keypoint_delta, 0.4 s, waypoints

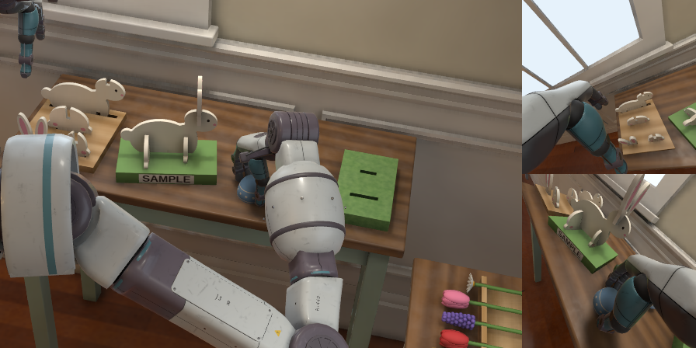R 58 1145 1349, 0 100 0, -39 0 92, 67, tips 21 15 153, 34 101 155, 9 102 155. L -408 886 1432, 0 100 0, 7 0 -100, 119, tips 22 14 152, 30 -130 154, 6 -130 154. Base. Camera 1170, 4 64 77, 100 -7 0

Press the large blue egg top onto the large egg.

R500502500496500511505499490t500507500i500495500m500495500 L500499500 B500500500
